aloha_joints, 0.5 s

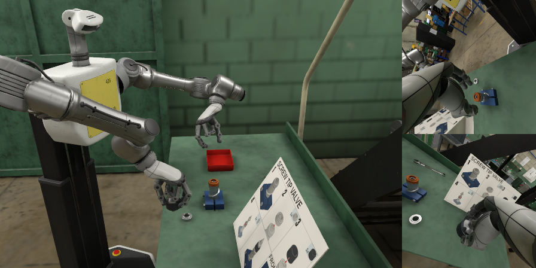R joints 110 79 -124 124 -125 35 -106, 526 -265 184, 0 1 -100, 97 24 0, 35, tips 14 25 134, 27 77 135, 7 76 135, -11 46 60. L joints 48 53 -40 104 -77 75 93, 526 114 214, 35 -22 -91, 60 80 3, 51, tips 13 -17 134, 25 -85 136, 6 -84 135, -11 -44 71. Torso joints 802. Base. Camera 914 -1043 784, -32 86 -40, 94 34 -2
[0.842, 0.932, -0.693, 1.807, -1.343, 1.301, 1.629, 0.49, 0.013, -0.017, 0.134, 0.025, -0.085, 0.136, 0.006, -0.084, 0.135, -0.011, -0.044, 0.071, 1.919, 1.373, -2.165, 2.169, -2.190, 0.614, -1.849, 0.34, 0.014, 0.025, 0.134, 0.027, 0.077, 0.135, 0.007, 0.076, 0.135, -0.011, 0.046, 0.060, 0.802, 0.000, 0.000, 0.000]

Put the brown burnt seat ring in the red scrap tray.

[0.922, 0.663, -0.831, 1.515, -1.357, 1.358, 1.348, 0.49, 0.013, -0.017, 0.134, 0.026, -0.085, 0.136, 0.006, -0.084, 0.135, -0.011, -0.043, 0.071, 1.920, 1.380, -2.163, 2.177, -2.199, 0.625, -1.843, 0.20, 0.015, 0.065, 0.118, 0.023, 0.056, 0.130, 0.007, 0.056, 0.128, -0.011, 0.045, 0.060, 0.802, 0.000, 0.000, 0.000]
